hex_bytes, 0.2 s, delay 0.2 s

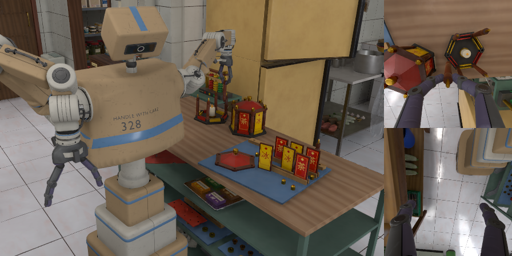R -307 547 872, 0 100 0, 74 0 67, 126, tips 0 -74 146, 0 74 147. L 187 553 2004, 0 100 -1, -57 1 82, 11, tips 0 14 145, 0 -14 146. Base. Camera 790, 0 38 92, 100 -1 0

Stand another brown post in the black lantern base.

8008008008008008000008008008008008008007FC803955800800800FFF800800800800800800800800800
